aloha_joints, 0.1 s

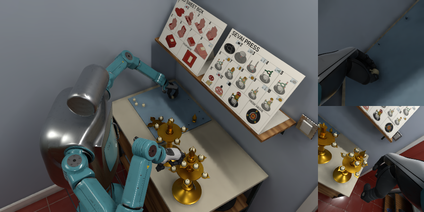R joints 89 52 -43 123 83 -99 38, 428 -203 418, 0 0 -100, 90 44 0, 31, tips 16 15 107, 16 78 107, 6 43 74. L joints 81 78 -119 73 53 -18 65, 440 629 28, 0 0 -100, -86 -51 0, 15, tips 15 -31 124, 24 -62 125, 6 -61 125. Torso joints 325. Base. Camera 416 -789 1347, -4 71 -71, 100 5 -1
[1.414, 1.362, -2.076, 1.279, 0.931, -0.312, 1.128, 0.16, 0.015, -0.031, 0.124, 0.024, -0.062, 0.125, 0.006, -0.061, 0.125, 1.552, 0.910, -0.748, 2.146, 1.454, -1.736, 0.670, 0.32, 0.016, 0.015, 0.107, 0.016, 0.078, 0.107, 0.006, 0.043, 0.074, 0.325, 0.000, 0.000, 0.000]

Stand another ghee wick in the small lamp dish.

[1.417, 1.365, -2.076, 1.283, 0.934, -0.315, 1.123, 0.01, 0.016, -0.040, 0.122, 0.023, -0.058, 0.125, 0.006, -0.058, 0.124, 1.552, 0.910, -0.748, 2.146, 1.454, -1.736, 0.670, 0.32, 0.016, 0.015, 0.107, 0.016, 0.078, 0.107, 0.006, 0.043, 0.074, 0.325, 0.000, 0.000, 0.000]
